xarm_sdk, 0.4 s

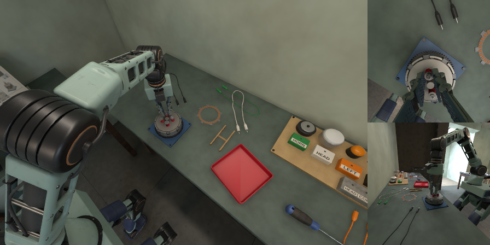R 553 132 101, 0 0 -100, 79 -62 0, 18. Base. Camera 316 -253 689, 35 41 -84, 66 -75 -9
arm.set_servo_cartesian([553.0, 132.0, 101.0, -179.8, -0.1, 51.8])
arm.set_gripper_position(108)
base.move(0.0, 0.0, 0.0)

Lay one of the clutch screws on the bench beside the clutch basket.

arm.set_servo_cartesian([553.3, 131.8, 109.7, -179.9, -0.1, 53.8])
arm.set_gripper_position(0)
